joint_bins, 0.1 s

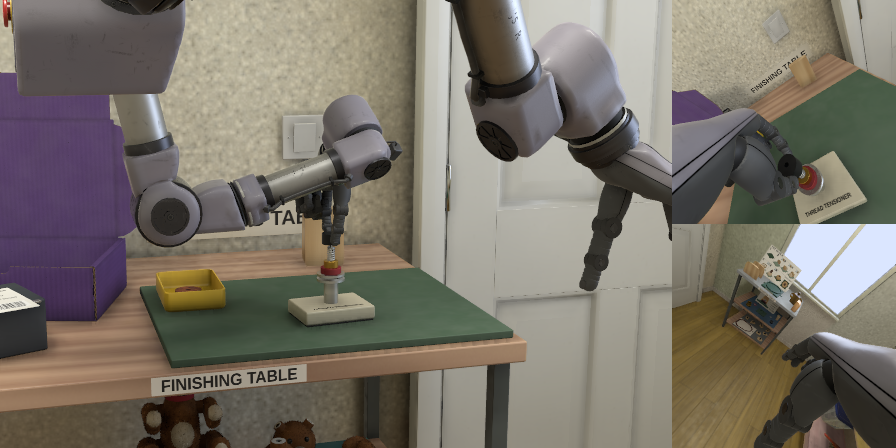R joints -45 118 120 16 -27 104, 487 -386 271, 0 0 -100, 100 0 0, 96, tips 15 -12 123, 26 105 124, 5 106 125, -16 106 122, -40 102 103. L joints 6 2 103 -39 -111 86, 391 391 155, 0 2 -100, 17 -98 -2, 14, tips 14 -25 124, 22 -63 125, 5 -45 63, -12 -42 56, -28 -40 51. Torso joints 787. Base. Camera -78 -1260 524, 27 94 -20, 96 -28 0

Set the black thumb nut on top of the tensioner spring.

128 128 128 128 128 128 255 128 128 128 128 128 128 128 128 128 128 128 128 128 128 128 125 128 131 128 134 119 0 128 128 128 128 128 128 128 128 128 128 128 128 128 128 128 128 128 128 128
